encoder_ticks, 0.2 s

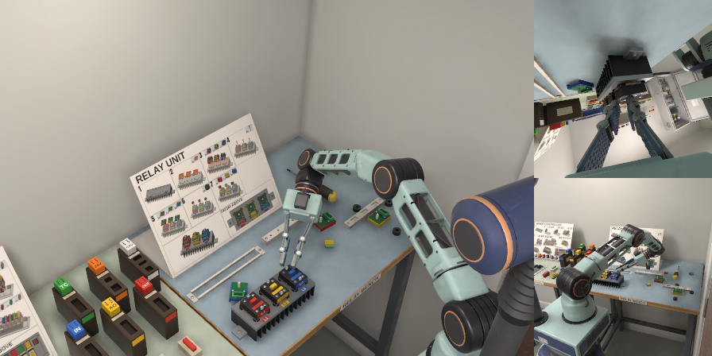R joints 18 69 14 58 30 104 41, 516 76 97, -54 73 -42, -81 -59 1, 16. Torso joints 366. Base. Camera -337 883 1382, 58 -49 -65, -62 -78 4
2252,2831,2203,2707,2389,3229,2511,16,366,0,0,2048

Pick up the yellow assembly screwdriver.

2252,2825,2204,2710,2391,3231,2513,16,366,0,0,2048
